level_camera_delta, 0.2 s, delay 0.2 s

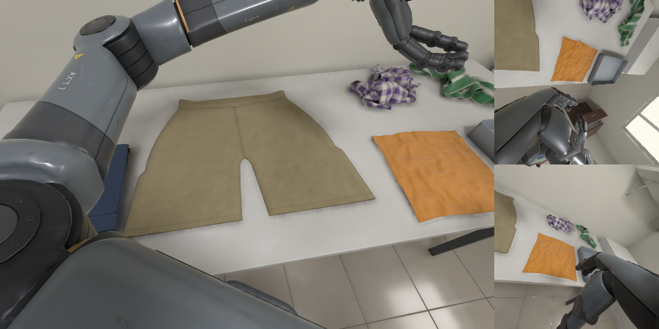R 530 262 64, 0 100 0, 37 0 93, 96, tips 17 -13 122, 29 106 123, 6 107 125, -18 107 121. L 310 113 341, 84 -25 -48, -26 -96 5, 96, tips 17 13 122, 29 -106 123, 6 -107 125, -18 -107 121. Base. Head 22 54. Camera 1313, 0 81 58, 100 0 0

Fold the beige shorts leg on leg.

R500501500 L506466598381466495500t500500500r500500500 E500500
